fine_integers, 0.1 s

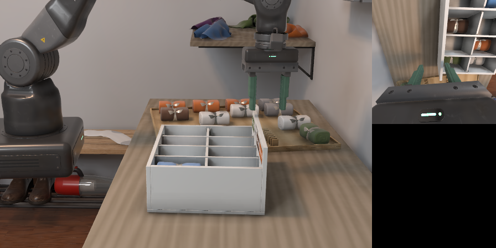R 613 -233 159, -1 0 -100, -100 2 1, 54. Base. Camera 363 -1267 419, 7 96 -28, 100 -7 0
61316,-23343,15889,21978,-22351,-14,5441,0,0,0

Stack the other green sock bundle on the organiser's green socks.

64799,-19553,15690,22510,-21929,53,5441,-1,0,0
